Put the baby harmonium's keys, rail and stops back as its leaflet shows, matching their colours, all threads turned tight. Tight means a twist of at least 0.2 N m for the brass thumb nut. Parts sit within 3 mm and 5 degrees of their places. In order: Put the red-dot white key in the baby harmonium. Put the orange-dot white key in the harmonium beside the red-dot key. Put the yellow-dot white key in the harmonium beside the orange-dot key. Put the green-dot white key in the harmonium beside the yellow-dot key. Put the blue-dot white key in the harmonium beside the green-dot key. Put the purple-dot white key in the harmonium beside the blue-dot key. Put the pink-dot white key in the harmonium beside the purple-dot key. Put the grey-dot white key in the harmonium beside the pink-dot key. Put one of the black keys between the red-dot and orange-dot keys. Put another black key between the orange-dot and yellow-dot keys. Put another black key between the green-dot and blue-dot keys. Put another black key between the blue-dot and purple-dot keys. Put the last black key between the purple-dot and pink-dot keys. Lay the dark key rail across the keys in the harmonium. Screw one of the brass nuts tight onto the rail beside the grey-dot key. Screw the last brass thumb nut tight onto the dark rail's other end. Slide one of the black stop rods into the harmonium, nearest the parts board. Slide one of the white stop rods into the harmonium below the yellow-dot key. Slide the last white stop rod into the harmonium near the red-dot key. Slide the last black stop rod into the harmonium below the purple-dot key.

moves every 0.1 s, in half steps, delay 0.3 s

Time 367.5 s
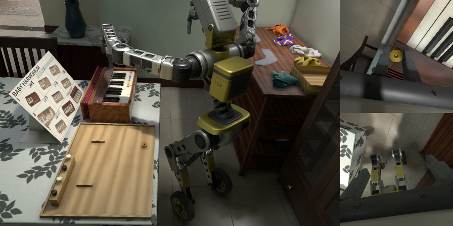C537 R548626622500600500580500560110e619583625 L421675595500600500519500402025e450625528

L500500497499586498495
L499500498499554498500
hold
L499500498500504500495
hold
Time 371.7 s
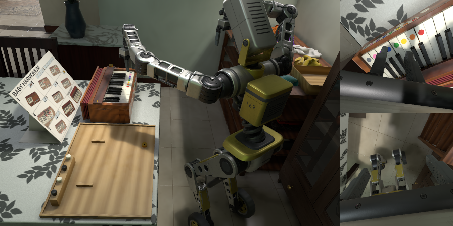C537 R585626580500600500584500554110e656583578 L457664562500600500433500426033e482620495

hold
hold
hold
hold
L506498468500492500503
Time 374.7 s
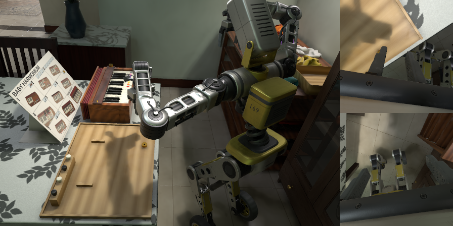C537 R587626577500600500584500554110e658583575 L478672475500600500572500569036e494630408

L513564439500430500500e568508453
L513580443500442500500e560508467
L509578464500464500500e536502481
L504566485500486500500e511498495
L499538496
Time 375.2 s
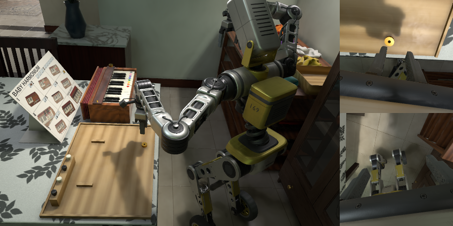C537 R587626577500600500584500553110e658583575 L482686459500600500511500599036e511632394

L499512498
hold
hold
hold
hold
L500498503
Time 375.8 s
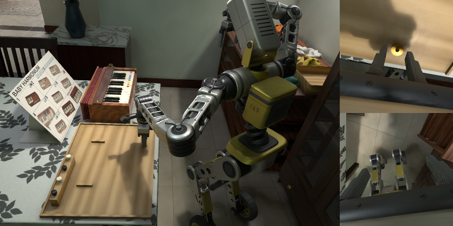C537 R587626577500600500584500554110e658583575 L483698455500600500500500600036e516632392

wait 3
L498514501
L498528501
L500528500
L501518502
hold
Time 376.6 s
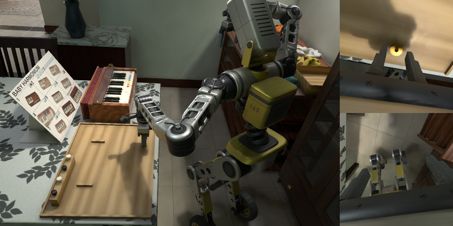C537 R587626577500600500584500554110e658583575 L482699456500600500500500600036e515632392

L500502500499500498464
hold
hold
hold
L500494500
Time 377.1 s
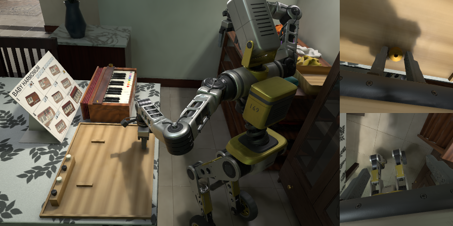C537 R587626577500600500584500554110e658583575 L482703456500600500500500600026e513631393

L500468500501498502500
L497440502501496502500e511504495
L484416512498486501500e491506504
L468402524499470498500e464506521
L456406535499452498500e445498533
L446414542500438500500e434496545
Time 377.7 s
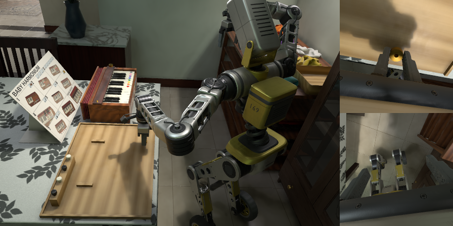C537 R587626577500600500584500554110e658583575 L482696456500600501498499600025e515632392

L441426545500430500500
L438436547500428500500
L436444549500428500500
L435448550500428500500
L432452552500428500500
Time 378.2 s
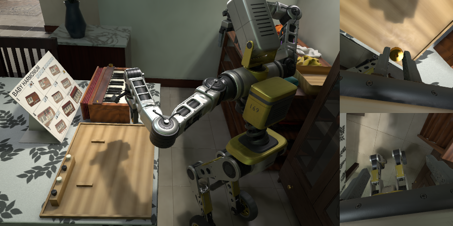C537 R587626577500600500584500554110e658583575 L469671465500600500452500588025e501631402

L430456553500428503500
L428462555500428503500
L427468556498428501500
L420476560500430500500e469478590
L417484563501434502500
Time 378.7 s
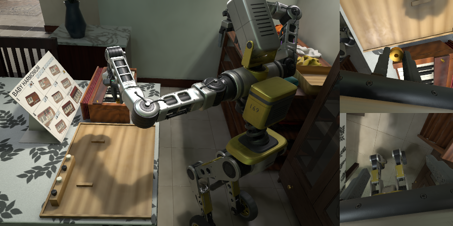C537 R587626577500600500584500554110e658583575 L451657479501600500407501537025e485627421

L424500558501448504500
L435518550500464503500
L453528534500478503500
L473534517500490503500
L486540508500496503500
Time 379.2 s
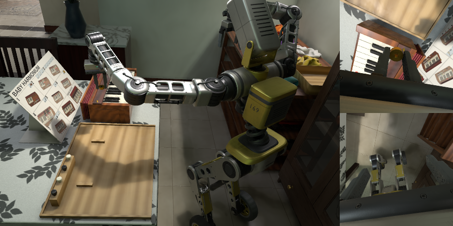C537 R587626578500600500584500554110e658583575 L430652495501600500403501476025e476622446

L492542503
L497526500
L500508497
hold
L501500502
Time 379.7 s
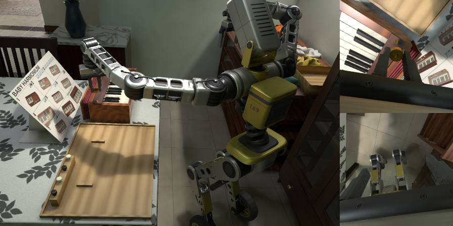C537 R587626577500600500584500554110e658583575 L422662500500600499406500465025e475623454

L498504501
L498520501
L500536500502500499500
L502538499
L500530500
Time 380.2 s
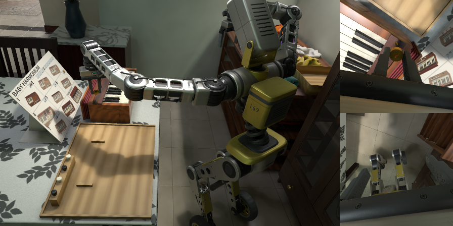C537 R587626577500600500584500554110e658583575 L422663500500600500406500465025e475624453

L500520500
L500512500
L500506500
L500508500
L500510500
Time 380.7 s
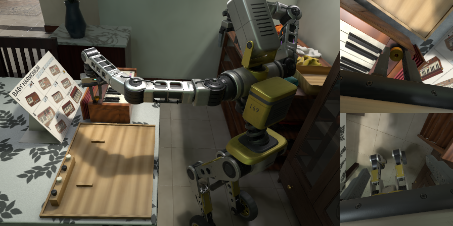C537 R587626578500600500584500554110e658583575 L422672500500600500406500465025e475627452

L500508500
hold
hold
hold
L498502501500546500500
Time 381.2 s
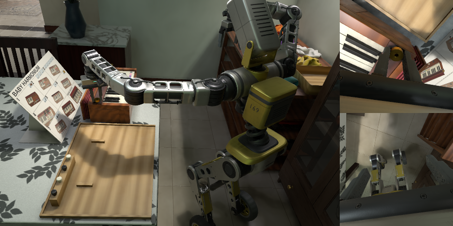C537 R587626577500600500584500554110e658583575 L422674500500600500406500465025e475628451

L500502503500594500500
L501502502501610502500
L500502500501610502500
L500502500500610500500
L500502500500610500500
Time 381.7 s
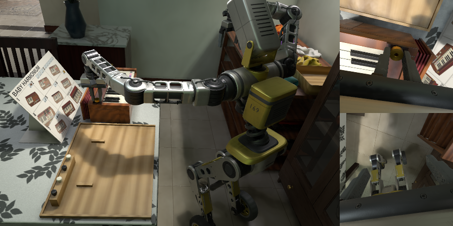C537 R587626577500600500584500554110e658583575 L422674500500600500401500510024e475628452

L500502500500610500500
L498502501500610500500
Re498500501 L498502501500610500500e500492500
L498502501500610500500
L498502501500610500500
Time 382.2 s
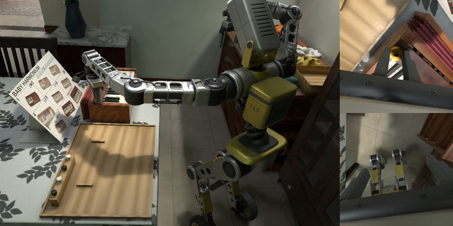C537 R587626577500600500584500554110e658583575 L423674500501600500459500591024e475628452

L498502501501612502500
L498502501501612502500
L498502501500610500500
L500502503500610500500
L500502503500610500500
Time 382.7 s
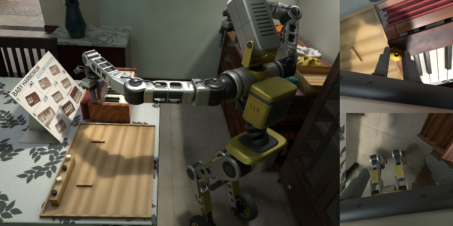C537 R587626577500600500584500554110e658583575 L423674500500600500560500580024e475627451

L500502503500610500500
L500502503500612500500
L500502503500612500500
L500502503500610500500
L500502503500610500500
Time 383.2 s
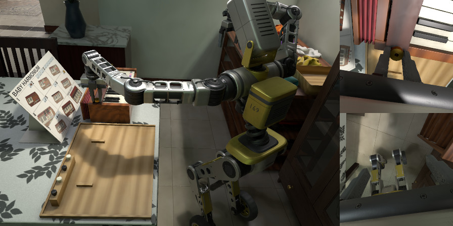C537 R587626577500600500584500554110e658583575 L422674500500600499599500488024e475627451

L501502502500610500500
L501502502500612500500e502494499
L501502502500612500500
L501502502500610500500
L501502502500602500500
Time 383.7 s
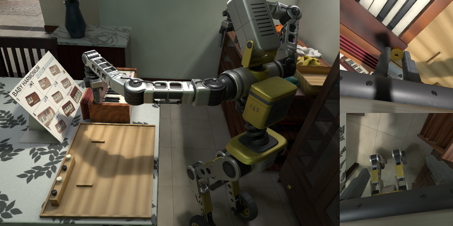C537 R587626577500600500584500554110e658583575 L422674500499600500538500408024e475627451

L501502502500564500500
hold
hold
L501502502500500500500
hold
